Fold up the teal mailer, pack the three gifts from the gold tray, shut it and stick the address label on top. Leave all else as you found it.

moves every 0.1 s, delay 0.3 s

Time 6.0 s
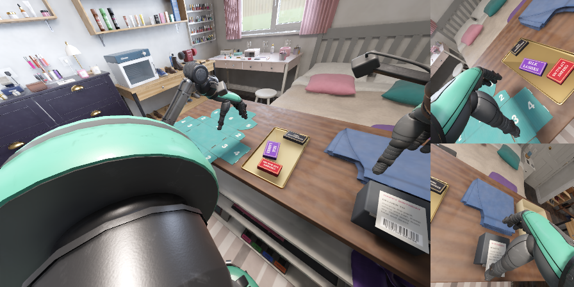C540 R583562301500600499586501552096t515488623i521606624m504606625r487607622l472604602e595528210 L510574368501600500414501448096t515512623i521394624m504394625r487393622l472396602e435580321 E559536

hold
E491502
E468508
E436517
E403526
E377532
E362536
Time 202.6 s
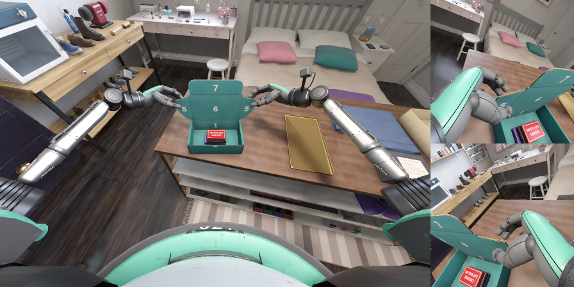C554 R540595370414551495495501600025t515527624i524567626m506567626r490540566l479539560e606575267 L464594370587550498498499400024t515473625i524433625m506433625r490460566l479461560e398575266 E500552

Ri500494500m500494500 Lt500495500i500505500m500505500
Rt500504500i500494499m500494499 Lt500495500i500506500m500505500
Rt500504500i500494499m500494499 Lt500495500i500506500m500505500
Rt500504500i500494500m500494500 Lt500495500i500506500m500505500
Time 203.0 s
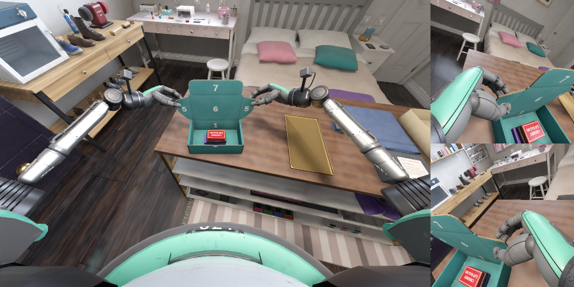C554 R540595370414551495495501600014t515531624i523560626m506560626r490540566l479539560e606575267 L464594370587550498498499400014t515467625i524438626m506439626r490460566l479461560e398575266 E500552

Rt500504500 Lt500495500i499506500m500506500
Rt500504500i500496500m500496500 Lt500495500i499506500m500506500
Rt500501500i500498500m500499500 Lt500496498i499503498m500502498r500500499
Rt500506498i499497499m500497498l500500499 Lt501489495i499505497m500504496r500500498l500499498
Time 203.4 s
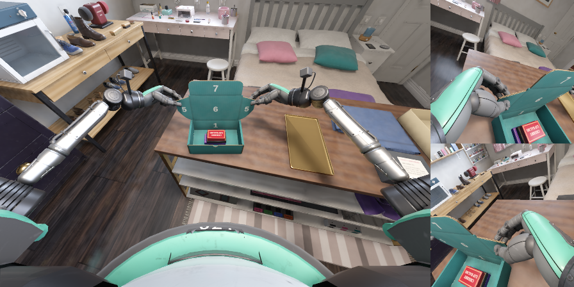C554 R540595370414551496495501600002t515536624i524553626m506553626r490540566l479539560e606575267 L464594370587550498498499400001t515461625i524445626m506445626r490460566l479461560e398575266 E500552

Rt501513495i498494497m499494496r500500497l500500497 Lt502482492i498507496m500506495r500500497l501500497
Rt502517493i498492496m499491495 Lr500500497
Rm499492496r500500497 L500500500r500500497l501499497
Ri498492497m500491496r500500497l501501497 Li498508497m499507497r500500497l501500498
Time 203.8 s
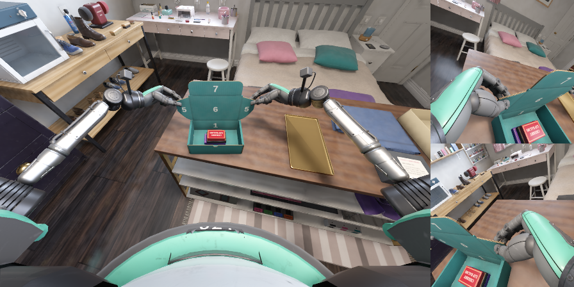C554 R540595370414551495495501600000t515537624i524551625m506552625r490540565l479539559e606575267 L464594370587550498498499400000t515460624i524447625m506446625r490460565l479460558e398575266 E500552

Lr500500497l500500498
Rr500500497 Lr500500497l500500498
Rr500500497l500500498
Lr500499497l500499498
Rt501516494m498492496r500501498l500500498
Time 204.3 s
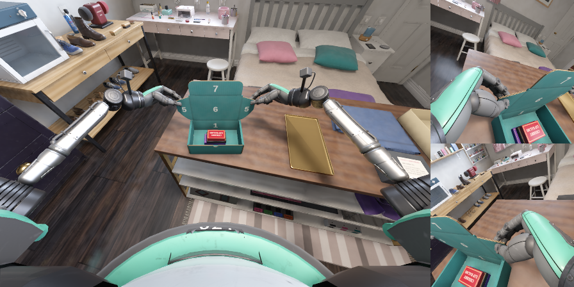C554 R540595370414551496495501600000t516538624i524550625m507551625r490540561l479540555e606575267 L464594370587550498498500400000t515460624i524446625m506446625r491460561l479460555e398575265 E500552

hold
Lt502485494r499499499l500499498
Ri498493497r499501499l500501499
hold
Lr500499499
R501500500500502500500r500501499l500501499 L500500500500499500500
R501500497500508500500 L500500498500492500500
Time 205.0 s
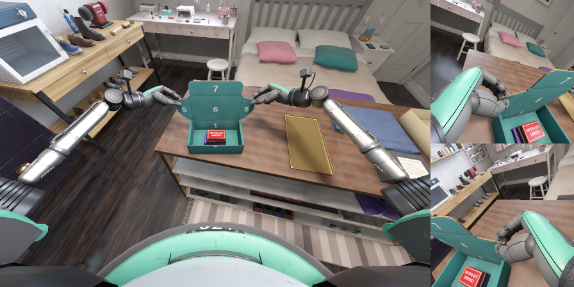C554 R540595370414551496495501600000t515537624i524550625m507551625r490541557l479541552e606575267 L464594370587550498498499400000t515460624i524446625m506446625r490459557l478459551e398575266 E500552

R501501494500515500500 L500500495500485501500r500498499
R501501491500518500500r500502499 L500501492500482501500
R500501491499518500500 L501501492500482500500
R498501492499518500500 L503500493500482499500
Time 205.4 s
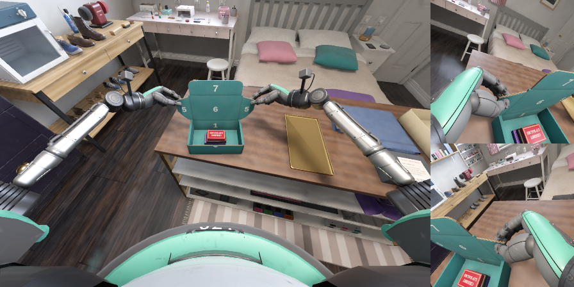C554 R540595370414551506507501600000t515538624i524550625m507551625r490542556l478542551e610574263 L464594369586550508509499400000t515459624i524447625m506446625r490458556l478459551e395573262 E500552

R497501493500519500500 L503500495500482500500
R496502493500519501500t503516495i498494498m499490495 L504500495500481500500
R496502494500519501500 L504500494500481500500i499506497m499510495
R496502494500519500500t503515495m498489494 L505499494500481499500
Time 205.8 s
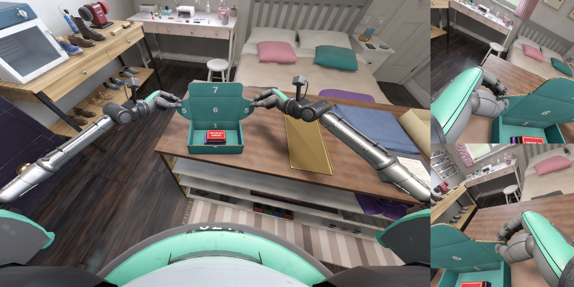C554 R540595367419551529534501594000t514538623i524550625m507552626r490543556l478542551e612576256 L465594367581550530535500406000t514459623i524447625m507445626r490457556l478459551e394576255 E500552

R495502494500519500500 L506499495500481499500
R494502494499519501500i498493497m498487493 L507500495500480500500
R493503494499519501500 L508500494500481500500
R492503493499519500500 L509500493500481499500t504488496m499513494
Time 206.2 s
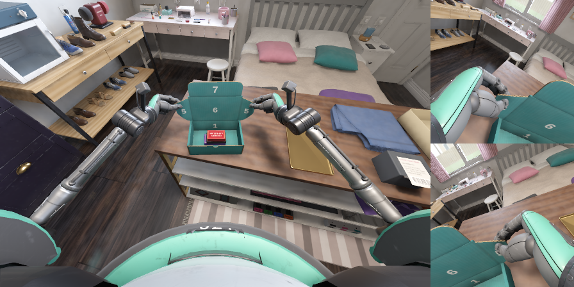C554 R539595365428551548556500583000t515539624i523550625m507553627r490543556l478542551e603587250 L465594365571550549557500418000t514458623i524447625m507444626r490457556l478459551e403587249 E500552

R490503492499519500500 L511500493500481499500
R488503492499518500500t503514495m496486492 L513500493500482500500e541514497
R485503493499517500500 L517500493500483500500e538509500
R478503493499513500500e471506505 L523501493499486500500e529505505
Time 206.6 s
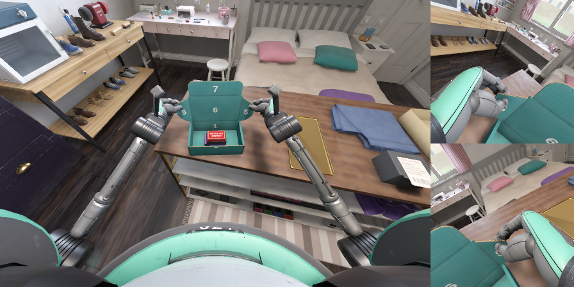C554 R538594363445551566577500564000t515539624i523551625m509553626r490543556l478542551e587598245 L466595363554550568578500437000t514458623i524447625m507443626r490457556l478459551e419599244 E500552

R474504493499509500500e483502508 L527502492499491500500e518502509
R480508489m497490494e493502501 L522505489t503487495i497509497m499509495e507502501
R487513484499500500500e500502489 L514509485e500502490
R492519481499498501500e504502481 L509515481499502499500
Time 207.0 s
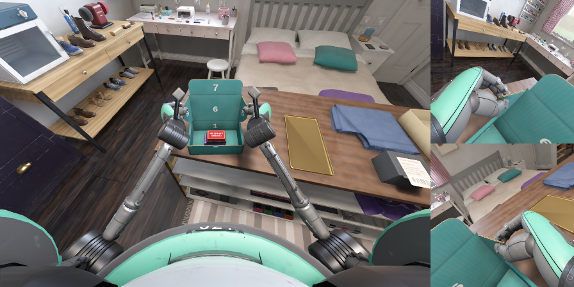C554 R532594360461550577589500545000t517538624i524552626m508550625r490543556l478542551e572603245 L472595360537550578590501457000t515459624i525445625m507446625r490457556l478459551e434603244 E500552

R495522480e501502475 L508518480499503499500
R496525482498498500500e500502475 L507522482e500502476
R497527485 L505524484498501500500
R498529487498500500500 L504527487498500500500
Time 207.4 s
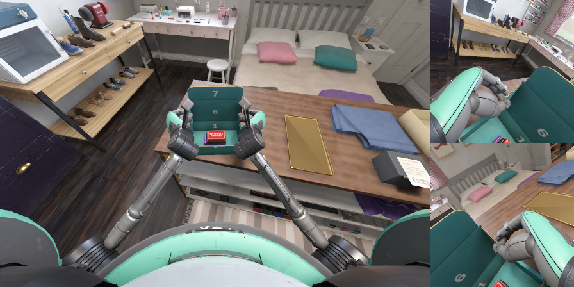C554 R528599351463549579590500543000t519537625i524553626m509551625r490543556l478542551e572604239 L476599352536549580591500459001t517461624i524443626m507445625r490457556l478459551e434604239 E500552

R499530489498501500500t498517493m497491495 L503528490498500500500t499485494m498508496
R499530491498501500500 L502528491498499500500
R500528493498502500500 L502527492499498500500
R499519496 L502518496t500484494i498511496m500505497
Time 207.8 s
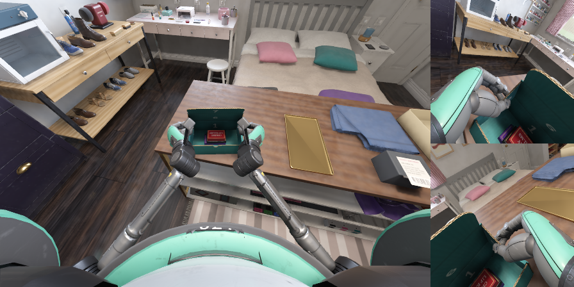C554 R529609344464549579591500541000t518537624i524553626m508551624r490543556l478542551e572604229 L476609345535549580592500460000t517461624i524444626m507447624r490457556l478459551e434604229 E500552

Rt499517494m498492496
L502503501498501500500
L503503501
Rm499494497
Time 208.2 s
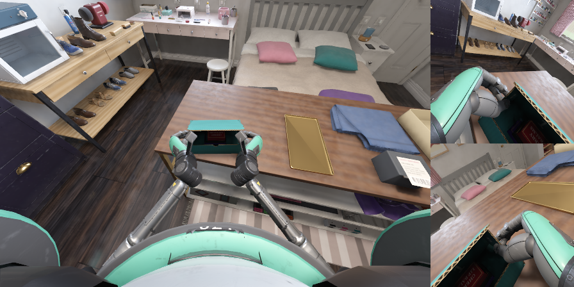C554 R529615342466549580592500539000t517537624i524553626m507550624r490543556l478542551e572604226 L475615343532548581593501463000t516460624i524445626m506447624r490457556l478459551e435604226 E500552

R499504501t499513496i499493498m499495498 Lt500488496i498508497m500504498
Rt500504499i500498499m500498499 L503502501t500496499i499503499m500501499
Rt500499500i500501500m500501500 Lt500501500i500499500m500499500
Rt500499500m500502500 Lt500501500i500499500m500498500
Rt499498500i499502500m500503500 Lt500502500i500498500m500498500
Rt499498500i499502500m500503500 Lt500502500i500498500m500497500
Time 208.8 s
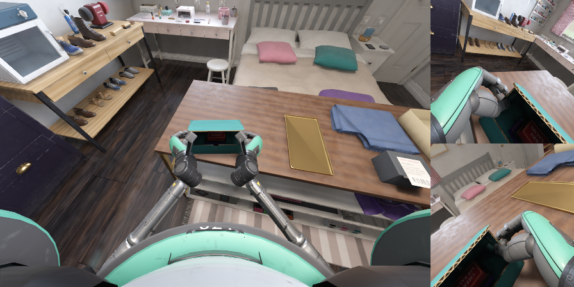C554 R529616342466550580592500539001t517536625i525554626m507550624r490543556l478542551e572604226 L475615342533549581593500463001t516461625i525443626m506446624r490457556l478459551e435604226 E500552

Rt499495500i499506499m500507500r500499501l500499501 Lt500506500i500495499m500494500r500501501l500501501
Rt499490499i500511498m500514500r500499502l500500503 Lt499511500i499489499m500489501r500501502l501503503
Rt499492500i500516499m500513501r500498506l501498505 Li498490498r500502506l500502505
Rt499496500i500511499r500499504l500499503 Li499493499r500501504
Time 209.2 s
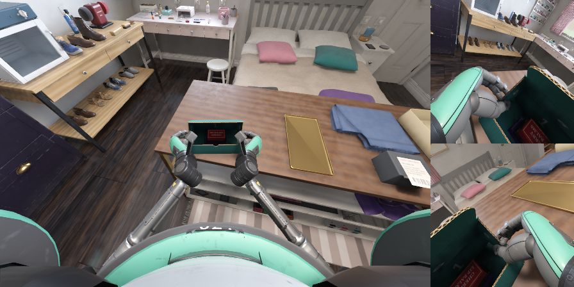C554 R529616342465550579592501540008t517533625i524558627m507554624r490543556l478542551e572604226 L476616342533549580592500462008t516464624i525439626m506443624r490457556l478459551e435604226 E500552

Ri500502500r500498506l501498505 Li499500500r500502506l500500503
Ri500496500r500499505 Li500503501m500499500r500501505l500499503
Rl501499503 Ll500499503
Rl500500502 Ll500500502
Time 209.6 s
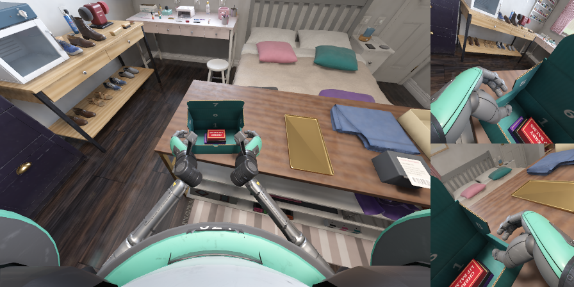C554 R529616342465551579592501540028t515526625i524571625m507567625r490541561l478540556e571604226 L476616342533550580592500462027t515473624i524430625m506433625r490459561l478461556e435604226 E500552

Rr500500501l500500501 Lr500500501
Ll501500501
Ll501500501
hold
R501500498e505499500 L499500498500501500500
R501498487502497501500 L495496488500505500500
R501496476503494502500t500503500i500498500m500497500 L489492479499510500500t500497500i500504500m500502500e465489482
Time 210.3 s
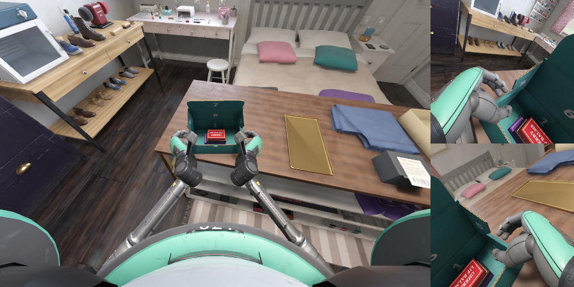C554 R529616342465551579592501540026t515526625i524567625m507567625r490540566l478539559e572604226 L476616342533550580592500462026t515474624i523433626m506433625r490460566l479461559e435604226 E500552

R500497469504493502500t500505500i500495500m500495500 L482489483497514502500t500495500i500506500m500505500e453484488
R496500469505492502500t500505500m500495500 L476488494495516504500t500495500i500506500e449480500
R487508474504490503500t500505500i500495500m500495500 L474488505494517505500t500495500i500506500m500505500e448476510
R478516480504488503500t500505500i500495500m500495500 L474488512493516505500t500495500i500506500m500505500e449472518
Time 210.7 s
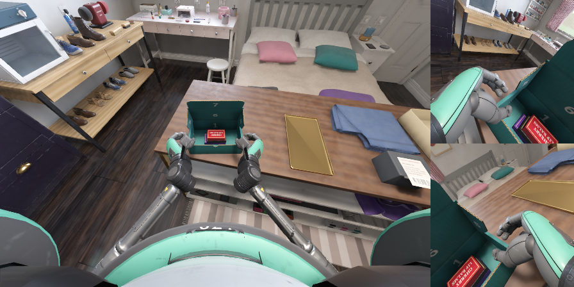C554 R529615335460548578589501545024t515528625i524567625m507566625r490540566l478539559e579601219 L473614336541551576588499452023t515473624i523435626m506434625r490460566l479461559e422600221 E500552

R471518489503490502500t500505500i500495500m500495500 L478487519492515507500t500496500i500506500m500505500e456472529
R466517498502492501500t499505500i500495500m500495500 L483487525491514509500t500495500i500506500m500505500e466474537
R463515503502493501500t499505500i500495500m500495500 L487487531491513510500t500495500i500506500m500505500e478478543
R466514503501494501500t500505500i500495500m500495500 L491487536491512511500t500495500i500505499m500505500e488482546
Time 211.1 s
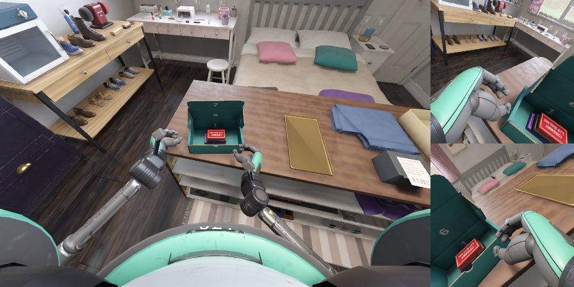C554 R521620324447541574581501558011t516534625i524560625m507559625r490540566l478539559e584598213 L462609338553561559574500433010t515466625i524442626m506440625r490460566l479461559e401588229 E500552

R480509502500496501500t500505500i500495500m500495500 L496488536491512511500t500495500m500505500
R494503501t500503499i500498499m500498499 L501488534491512511500t500497500m500501500
R500500500t501508497i499495498m499495498r500500499l500500499 L504491524495514509500t500494498i499503499m500502499r500500499
Rt501514494i498493497m499493496r500500497l501500497 L505494514500516507500t501489495i498506498m500504497r500500497l500500498
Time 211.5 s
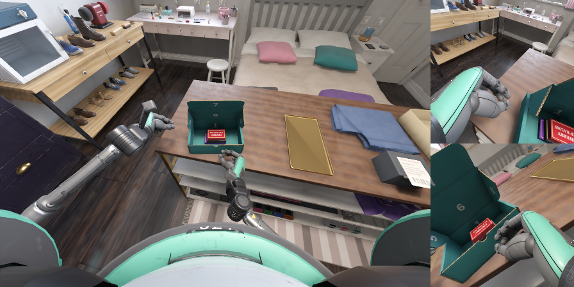C554 R506625324440539570576501565000t515540625i524554626m507553626r490540566l478539559e577601217 L457603352552575540560501420000t515461625i524449625m506446625r490460566l479461559e395580248 E500552

Rt502517493i498492497m499491496 L503497509504517505500t502483493i498509497m499508496
Rt501508497i499496499m500496498r500500497l501501497 L503498507504517503500t501493497i499505498m500503498r500500497l501500497
Rt500502500i500499500m500499500r500500497l501501497 L504498507504517503500t500499499i500502499m500500501r500500497l501500497
L505499507504518504500t500499500
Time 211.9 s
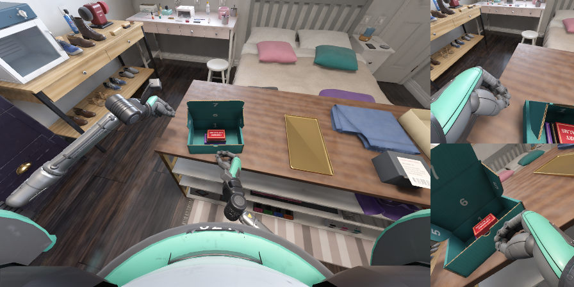C554 R505626324439538569575501566000t515543624i523551625m506551625r490540565l478539558e576601217 L458600360549583526543503410000t515458624i523449625m506448625r490460565l479461559e395577257 E500552

Rr500501498l500501498 L505499507505518504500r499499498l500500498
L505498507505518504500l500499499
Rl499500500 L505498506504518504500m500501499
Rl500500501 L506499506504518504500
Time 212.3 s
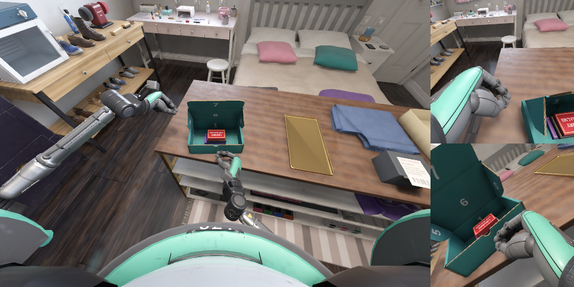C554 R505626324439538569575501566000t515542624i524552625m506551625r490540561l479540555e577601217 L459600363550585518518510402000t515458623i524450625m506449625r491460561l479460555e393573259 E500552

L507499507504517503500
L508499506504517503500
L508499506504518504500
Rr500500501 L507499506504518504500
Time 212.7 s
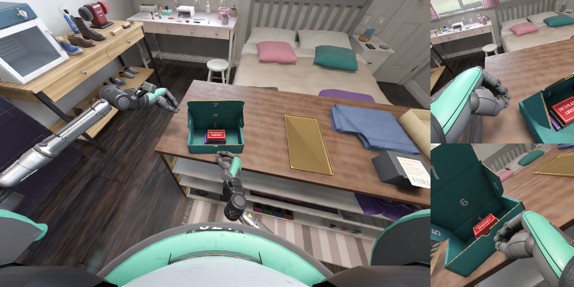C554 R505626324439539569575501566000t515542624i524552625m506551625r490541560l478540554e577601217 L462599366548587509487517402000t515458624i524450625m506449625r490459560l479460554e394570265 E500552

L507498506504518504500
L508499506505518504500
L508499506505518504500
L508499506504518504500
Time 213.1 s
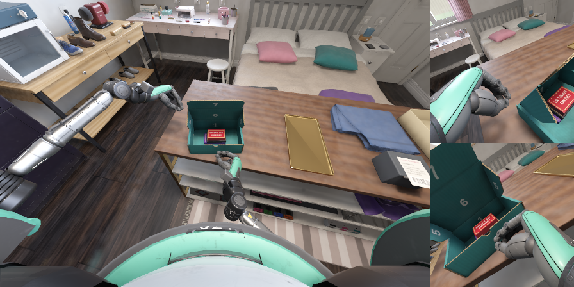C554 R505626324439539569575501566000t515542624i524552625m506551625r490541560l479541555e577601217 L465599368545589502461522410000t515458624i524450625m506449625r490459560l479460554e398569271 E500552

L508498505504518504500
L508498505504518504500
L507499505504517504500
L508499505504517504500
